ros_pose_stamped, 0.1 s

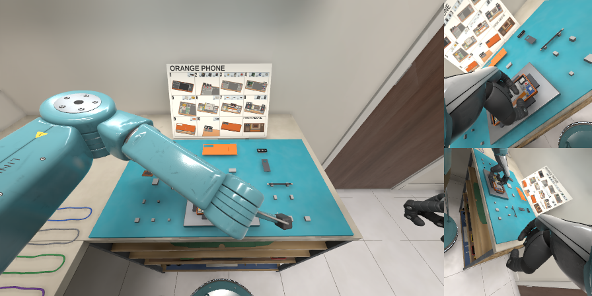R 257 -400 140, 0 0 -100, 76 65 0, 13, tips 17 27 106, 17 67 108, 6 44 74. L 339 -32 45, -14 0 -99, -99 -1 14, 5, tips 18 -32 107, 18 -62 108, 7 -43 74. Base. Head 0 46. Camera 168 0 466, 70 0 -72, 0 -100 0
right_pose: {position: {x: 0.2573, y: -0.4000, z: 0.1401}, orientation: {x: -0.418, y: -0.908, z: 0.000, w: 0.002}}
right_gripper: {position: 0.0133}
right_thumb: {thumb_x: 0.0172, thumb_y: 0.0269, thumb_z: 0.1065}
right_index: {index_x: 0.0172, index_y: 0.0667, index_z: 0.1078}
right_middle: {middle_x: 0.0062, middle_y: 0.0436, middle_z: 0.0741}
left_pose: {position: {x: 0.3389, y: -0.0315, z: 0.0445}, orientation: {x: 0.709, y: -0.701, z: -0.049, w: 0.050}}
left_gripper: {position: 0.0050}
left_thumb: {thumb_x: 0.0178, thumb_y: -0.0324, thumb_z: 0.1068}
left_index: {index_x: 0.0178, index_y: -0.0615, index_z: 0.1082}
left_middle: {middle_x: 0.0066, middle_y: -0.0433, middle_z: 0.0738}
base: {forward: 0.0000, left: 0.0000, turn_left: 0.000}
head: {pan: 0.000, tilt: 0.800}

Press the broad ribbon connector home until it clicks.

right_pose: {position: {x: 0.2572, y: -0.4000, z: 0.1401}, orientation: {x: -0.418, y: -0.908, z: 0.000, w: 0.002}}
right_gripper: {position: 0.0130}
right_thumb: {thumb_x: 0.0172, thumb_y: 0.0267, thumb_z: 0.1065}
right_index: {index_x: 0.0170, index_y: 0.0668, index_z: 0.1078}
right_middle: {middle_x: 0.0060, middle_y: 0.0437, middle_z: 0.0734}
left_pose: {position: {x: 0.3393, y: -0.0303, z: 0.0430}, orientation: {x: 0.681, y: -0.730, z: -0.032, w: 0.048}}
left_gripper: {position: 0.0103}
left_thumb: {thumb_x: 0.0178, thumb_y: -0.0284, thumb_z: 0.1068}
left_index: {index_x: 0.0178, index_y: -0.0655, index_z: 0.1082}
left_middle: {middle_x: 0.0066, middle_y: -0.0433, middle_z: 0.0739}
